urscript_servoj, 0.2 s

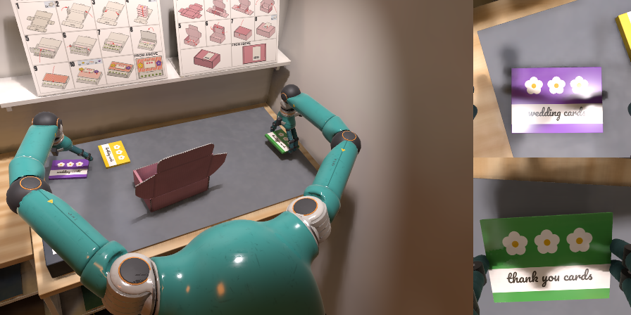R joints 97 84 -67 70 -90 90 3, 572 -507 69, 1 -11 -99, -99 -11 1, 120, tips 0 -73 147, 12 64 147, -12 64 147. L joints 116 60 -91 54 -76 64 -92, 738 308 72, 33 -9 -94, -34 -94 -3, 126, tips 0 84 140, 12 -82 142, -12 -82 142. Torso joints 374. Base. Camera -293 276 1024, 60 -40 -69, -44 -89 13
servoj([1.6947, 1.4688, -1.1735, 1.2229, -1.5698, 1.5759, 0.0603]) # right
rq_move(13) # right
set_thumb([0.000, -0.073, 0.147]) # right
set_index([0.012, 0.064, 0.147]) # right
set_middle([-0.012, 0.064, 0.147]) # right
servoj([2.0246, 1.0518, -1.5926, 0.9420, -1.3258, 1.1152, -1.6062]) # left
rq_move(0) # left
set_thumb([0.000, 0.084, 0.140]) # left
set_index([0.012, -0.082, 0.142]) # left
set_middle([-0.012, -0.082, 0.142]) # left
set_torso([0.374])
set_base([0.000, 0.000, 0.0000])

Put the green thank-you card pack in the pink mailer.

servoj([1.7094, 1.4725, -1.1457, 1.3447, -1.5660, 1.5973, -0.0327]) # right
rq_move(42) # right
set_thumb([0.000, -0.060, 0.150]) # right
set_index([0.012, 0.052, 0.149]) # right
set_middle([-0.012, 0.055, 0.149]) # right
servoj([2.0241, 1.0520, -1.5928, 0.9430, -1.3260, 1.1145, -1.6056]) # left
set_thumb([0.000, 0.084, 0.141]) # left
set_index([0.012, -0.083, 0.142]) # left
set_base([0.000, 0.000, -0.0003])
